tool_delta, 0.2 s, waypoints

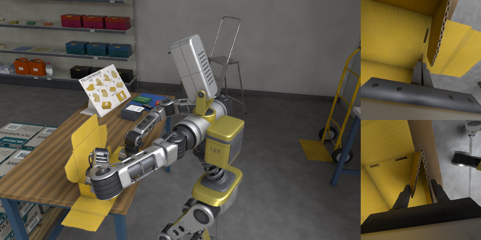R -238 886 1075, -17 98 4, 96 18 -21, 53. L -371 869 925, -27 96 6, -21 0 -98, 2. Base. Camera 1723, 1 48 88, 100 -3 0

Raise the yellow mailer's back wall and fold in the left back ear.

R504499494500500500523 L507501515500496500498
